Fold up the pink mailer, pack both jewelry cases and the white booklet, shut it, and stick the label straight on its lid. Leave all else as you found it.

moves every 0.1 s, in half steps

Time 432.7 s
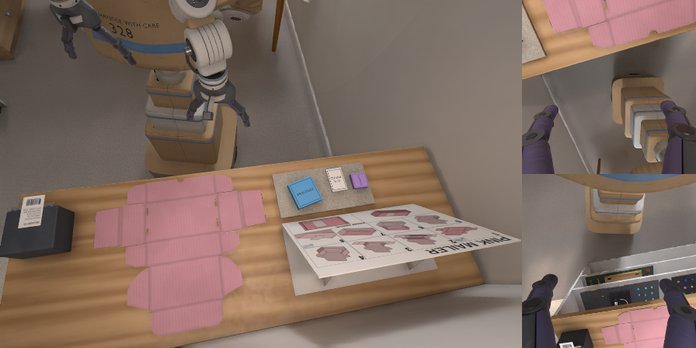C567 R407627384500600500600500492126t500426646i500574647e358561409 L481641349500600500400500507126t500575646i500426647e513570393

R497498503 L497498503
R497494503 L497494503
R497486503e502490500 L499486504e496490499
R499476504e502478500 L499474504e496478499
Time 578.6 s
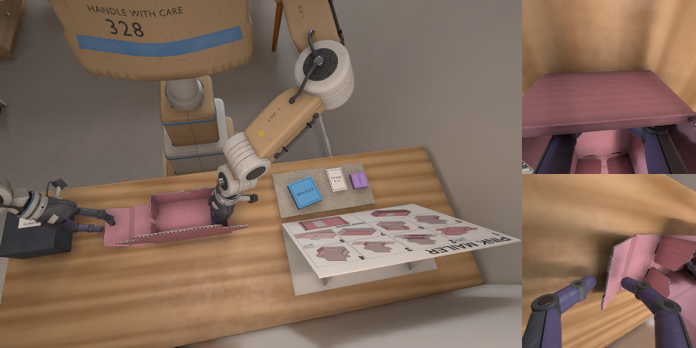C567 R407676287555583491582448524036t500473646i500525647e335587327 L478680295471595485520491402000t500504644i500494644e533583335

R525510510
R531500507
R542496506
R549496508
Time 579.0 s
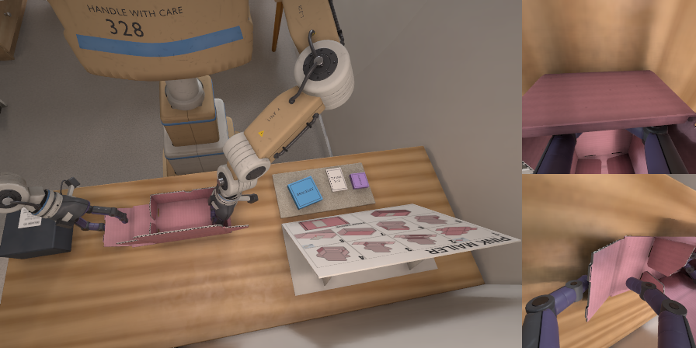C567 R414677288555583491582448524043t500470646i500530647e339589325 L478680295471595485520491402000t500504644i500494644e533583335

R549490508
R537476508
R525460506
R524448504
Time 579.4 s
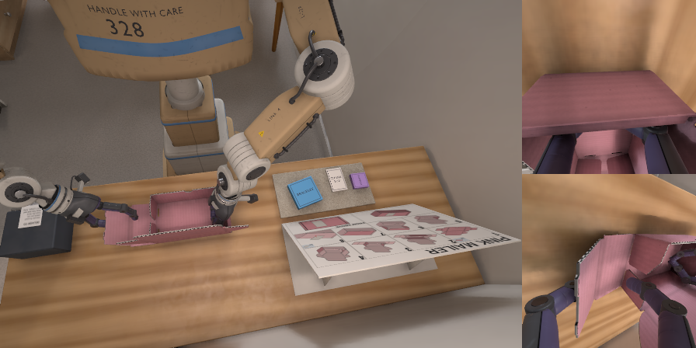C567 R421671290555583491582448524045t500468647i500530647e342588322 L478680295471595485520491402000t500504644i500494644e533583335

R532440505t500501499
R542440506t500502499e517466484
R549446510
R553456510
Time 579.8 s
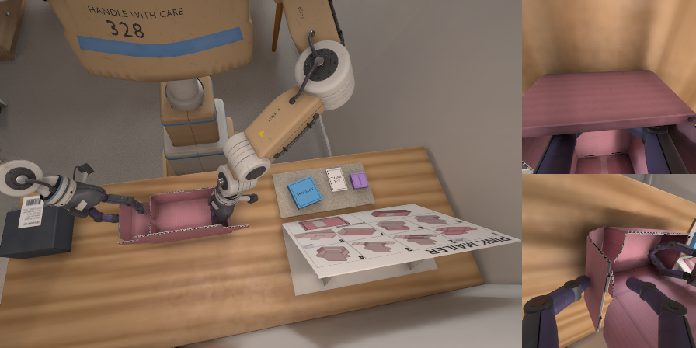C567 R430660291555583491582448524045t500468646i500530647e345582320 L478680295471595485520491402000t500504644i500494644e534583335

R553464508t500503500
R549476508
R539482508
R512472504
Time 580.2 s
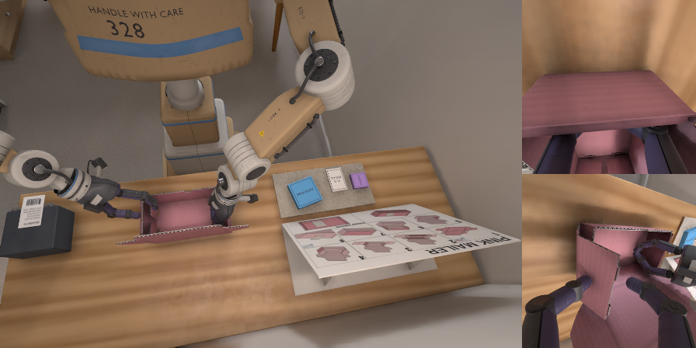C567 R439655292555583491582448524043t500470646i500530647e351579316 L478680295471595485520491402000t500504644i500494644e533583335

R482458499
R466452497
R460454496
R447464492
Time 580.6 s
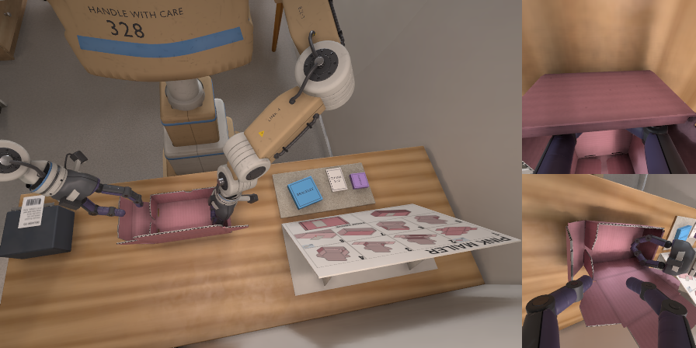C567 R431646291555583491582448524042t500471646i500530647e345574319 L478680295471595485520491402000t500504644i500494644e533583335

R436478492t500499500
R454488495e467488519
hold
R500498500
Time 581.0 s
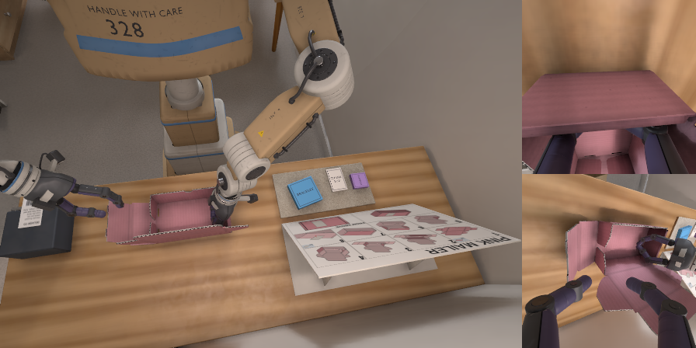C567 R423644290555583491582448524043t500470646i500530647e339572323 L478680295471595485520491402000t500504644i500494644e533583335

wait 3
R502498500
hold
R502498500
hold
hold
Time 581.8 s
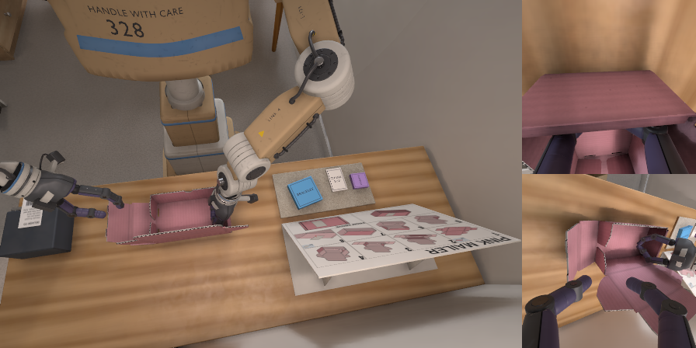C567 R423644290555583491582448524043t500470646i500530647e339572323 L478680295471595485520491402000t500504644i500494644e533583335

R438546480509498491500t500505500i500495500
R382592462517498484500
R383608468512498488500t500505500i500495500
R433594488t500501500i500498500
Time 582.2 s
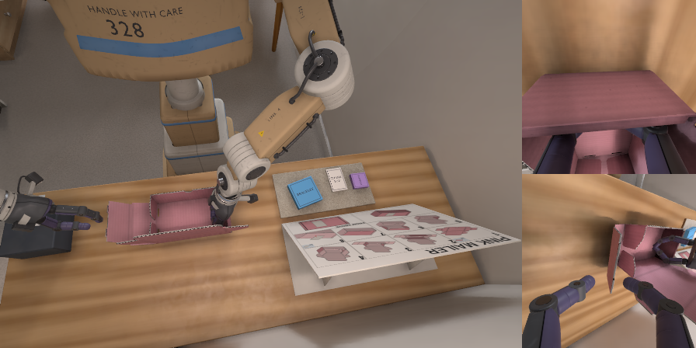C567 R406659284561579498578440520034t500475646i500525647e333580327 L478680295471595485520491402000t500504644i500494644e534583335

R492582501t500509497i500487496
R533564507t500501500i500498500e529532482
R549542508t500509497i500487496
R553520508498502500500t500498502i500504502
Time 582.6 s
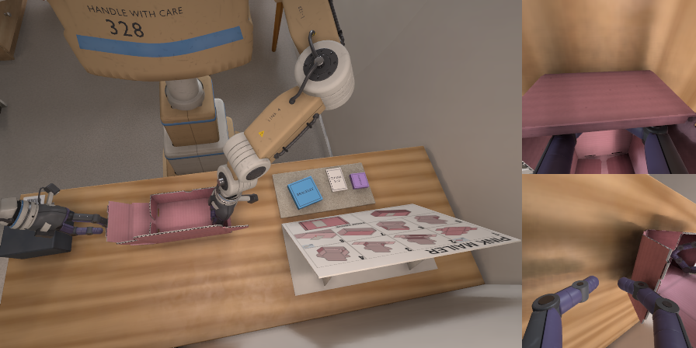C567 R409673285561579499578440521022t500480645i500518645e338587325 L478680295471595485520491402000t500504644i500494644e533583335

R553488510494502499500t500498501
R551460510492502499500
R555452508
R559458509498500500500
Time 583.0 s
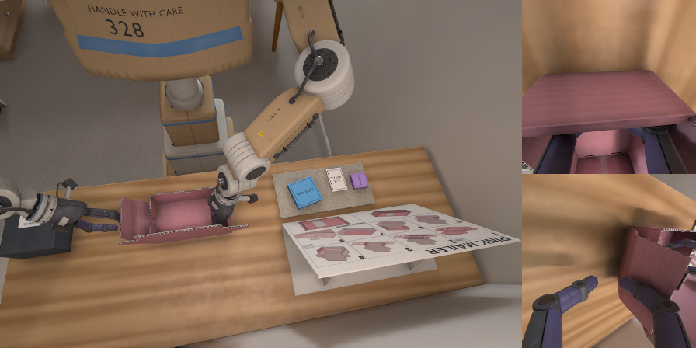C567 R420668286562579495577441522027t500478646i500521647e340587323 L478680295471595485520491402000t500504644i500494644e533583335

R559470509i500502500
R557480511500500502500
R555484510498502512500
R551486510497504522500i500503500e560476467
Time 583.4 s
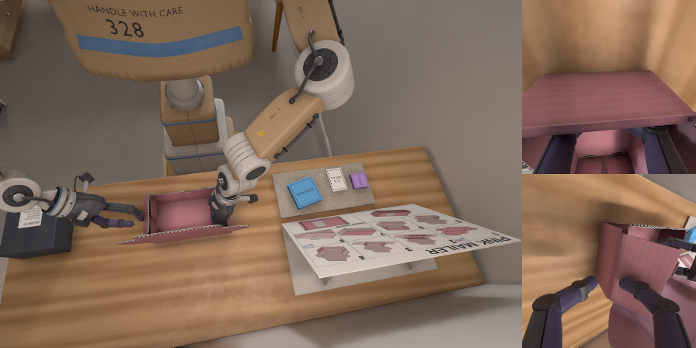C567 R431664288559580494579443522026t500478646i500521646e347586319 L478680295471595485520491402000t500504644i500494644e533583335

R547492511495504532500i500503501e579466461
R541500510494506538500i500503501
R535508509494506538500i500505501
R529516507494506538500i500505502
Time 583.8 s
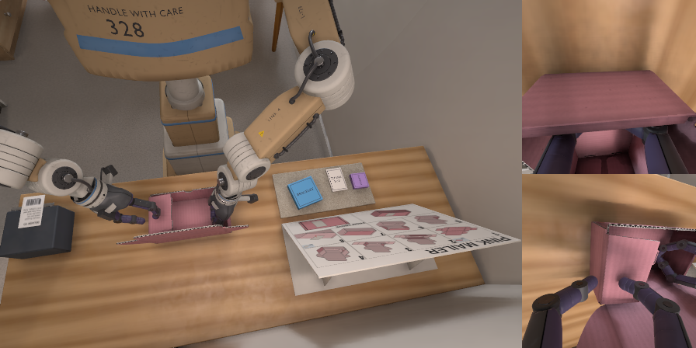C567 R439664290538592489591464521026t500478646i500520646e364579312 L478680295471595485520491402000t500503644i500494644e533583335

R521524505496508540500i500505502
R516528504494508540500i500504502
R509530505495506534500i500501500
R503530505496504528500t500506499i500492498
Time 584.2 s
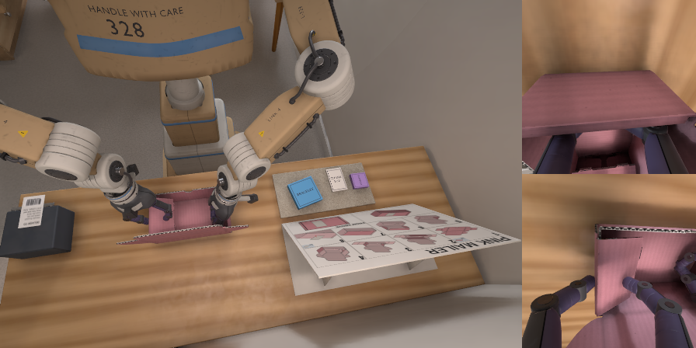C567 R442669290513598484598490517034t500475646i500525647e385578311 L478680295471595485520491402000t500504644i500494644e533583335

R497526504497504520500t500508498i500489497
R496522501498502514500t500508498i500489497
R498514502t500509497i500491497
Rt500509498i500492498
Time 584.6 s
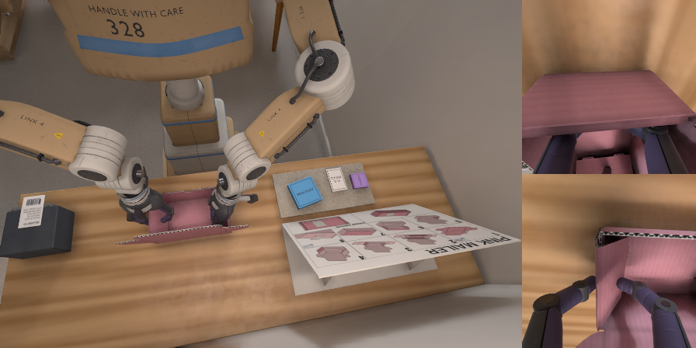C567 R441674290503598483599500516020t500479645i500516645e393580312 L478680295471595485520491402000t500504644i500494644e533583335

Rt500506499i500497500
Rt500504500i500500501
Rt500502499
R500498502t500501500
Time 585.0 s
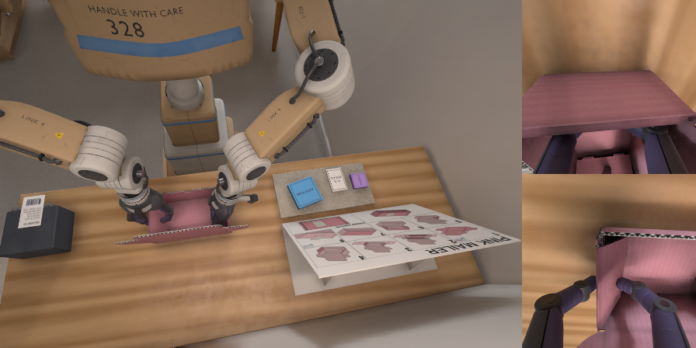C567 R441674290502598482599500516020t500480646i500517645e393580312 L478680295471595485520491402000t500504644i500494644e533583335

R500494502t500499499i500500499
R498484502t500499499i500501499
R496476501498496502500t500499499
R496476499488474514500
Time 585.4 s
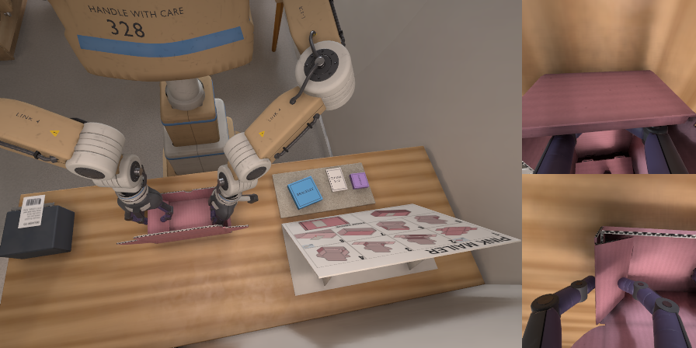C567 R441671290503598482599500517026t500477645i500519645e392578311 L478680295471594485520491402000t500503644i500494644e533583335

R498482498476450525500t500501500e542468506
R503484496471438532500e551472512 Le492512501
R503486496469436534500e549482513
R503488496469436532500e542484515
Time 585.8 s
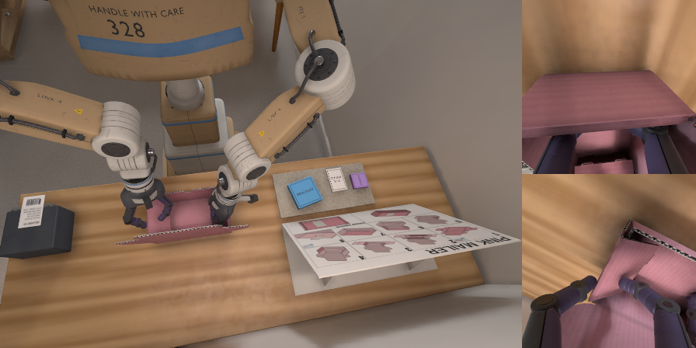C567 R440667288494593463582526551027t500476646i500520645e401573313 L478680295471594485520491402000t500503644i500494644e533582335

R500490500469434532500t500502500i500497500
R502492500469436532500i500497499
R504492501471440530500
R502498502481460521500i500497499
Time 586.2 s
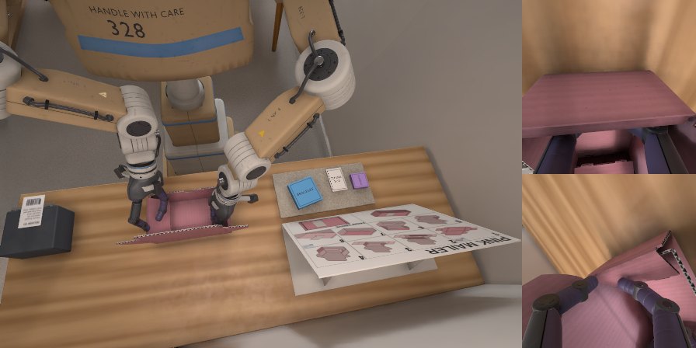C567 R441665288498581441543554573023t500478646i500518644e408571316 L478680295471594485520491402000t500504644i500494644e533583335

Ri500498500
hold
Ri500500501
Rt500497500i500505502
R498498502504500501500i500506502
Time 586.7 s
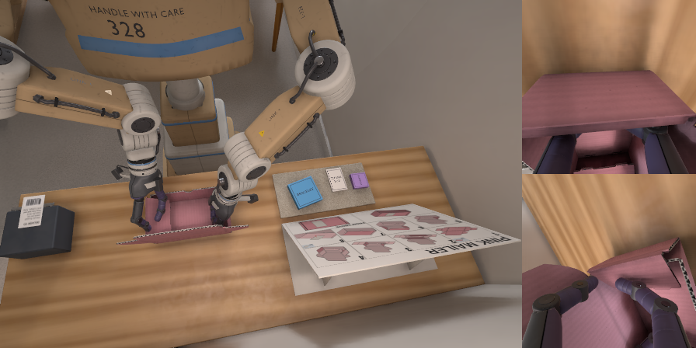C567 R442665288499579438536558573021t500478646i500516644e410571317 L478680295471594485520491402000t500504644i500494644e533583335

R497498504508500501500i500507502
R495502505508502499500i500508502
R495504505506502499500i500509502
R495504505
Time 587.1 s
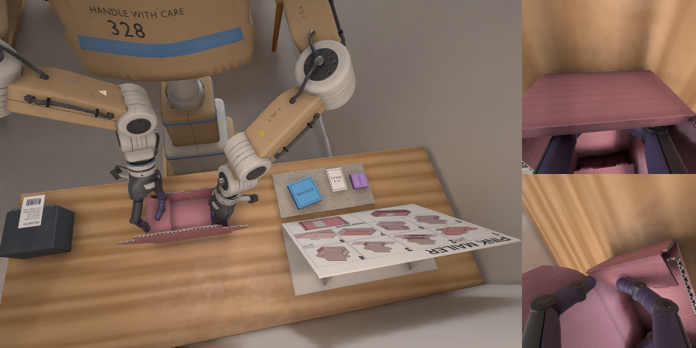C567 R441665288499581442536555576025t500475646i500516644e408570316 L478680295471594485520491402000t500503644i500494644e533583335

Ri500511502 L503522507502500498500
R495504503i500512503
Ri500513503
Ri500513503
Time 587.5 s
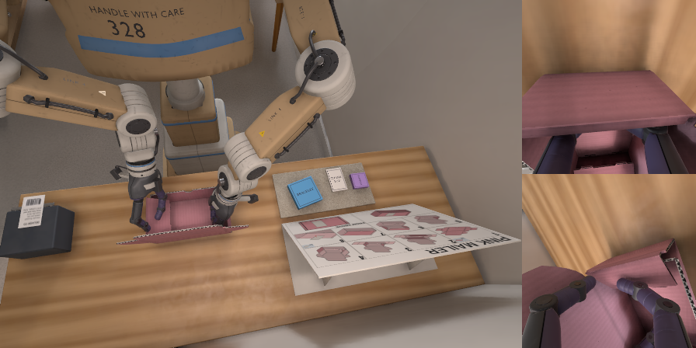C567 R441665288499581442536554576025t500475646i500517643e408570316 L478680295470594485520491402000t500503644i500494644e533583335

Ri500514503
R497502504t500495500i500521503
R503500507t500494500i500524503
R511498510500500502500i500526503
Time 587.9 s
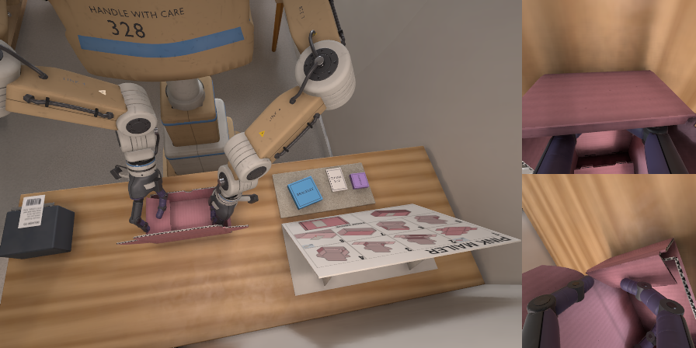C567 R442665289499582442536554576037t500471646i500525644e408570316 L478680295470594485520491402000t500503644i500494644e533583335

R513502508496500501500t500497500i500523503
R511508506494498501500i500517502
R504512503496498501500
R498510502i500503501
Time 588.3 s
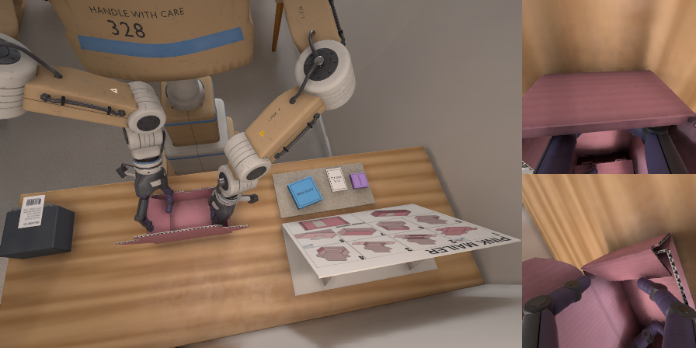C567 R444666289499580440534557575060t500469646i500545647e412572318 L478680295470594485520491402000t500503644i500494644e533583335

R492504501i500498501
R490500500i500495501
R486498500i500492500
R488498498i500490499
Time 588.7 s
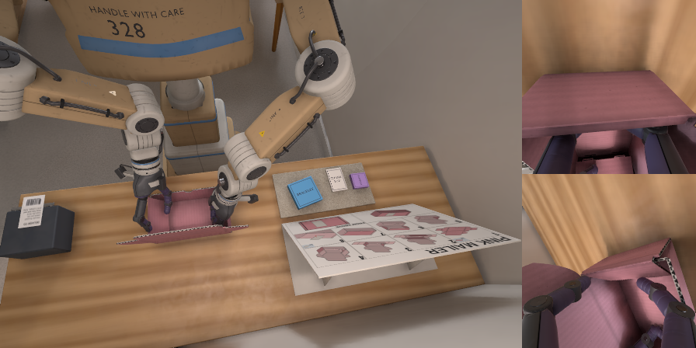C567 R442667289499580440534557575058t500469646i500543648e411572317 L478680295470594485520491402000t500503644i500494644e533583335

R492498499i500489499
R496498499i500489499
Ri500490499
Ri500492499
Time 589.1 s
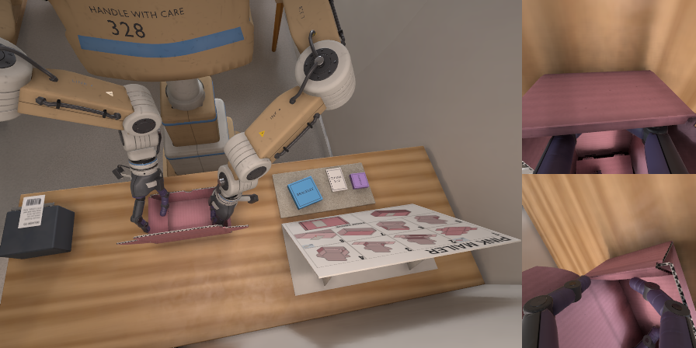C567 R442667289499580440534557575048t500469646i500533647e410572317 L478680295470594485520491402000t500503644i500494644e533583335

Ri500493499
R496502501
R493504503504500501500
R493506503506500501500
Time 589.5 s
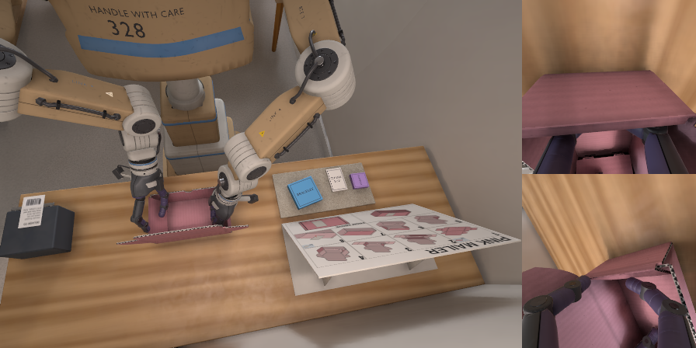C567 R441667289499580440534556575043t500469646i500529646e409572317 L478680295470594485520491402000t500503644i500494644e533583335

R497506504508500503500i500498500
R499508504510498503500i500499500
R501510504509496505500i500501500
R503512505509494505500i500504501e493514495
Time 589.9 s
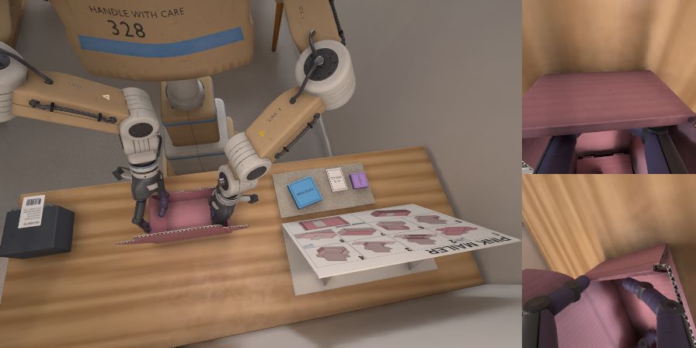C567 R442669290498583445532553579041t500467646i500525646e408572316 L478680295470594485520491402000t500503644i500494644e533583335

R507514505511494506500i500506501e491520495
R509518505510496503500t500504501i500506501e500516500
R511520506508496503500t500506501i500505501e506514501
R512520504508496501500t500505500i500495499
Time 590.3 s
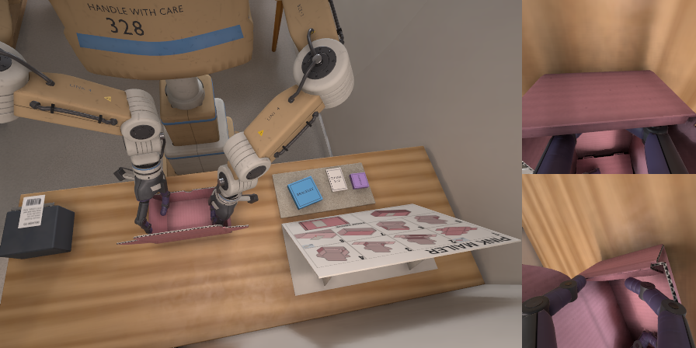C567 R443669290496585448528551581049t500462646i500528646e409574316 L478680295471594485520491402000t500504644i500494644e533583335

Rt500508499i500492498
hold
hold
hold
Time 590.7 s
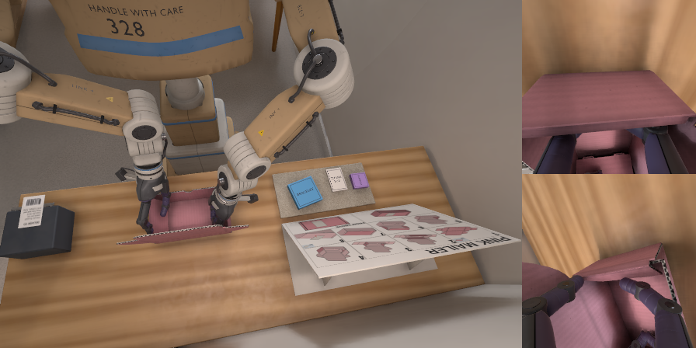C567 R443670290495585448528551581044t500460645i500521645e409574316 L478680295471594485520491402000t500504644i500494644e533583335

R504516503
hold
R504516503508496499500
R502514502512492504500
